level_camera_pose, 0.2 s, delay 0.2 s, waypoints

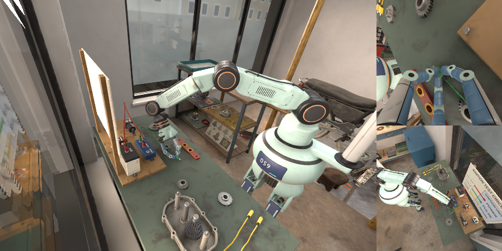R -2 597 641, 46 79 -41, -59 62 52, 7, tips 0 -10 145, 11 4 146, -12 5 146. Base. Camera 613, 5 55 84, 100 -9 0
R500649410546579459441562552007t500500500i500500500m500500500 B500500500

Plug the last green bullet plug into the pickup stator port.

R500644410546579459441562552000t500509495i482492489m518493489
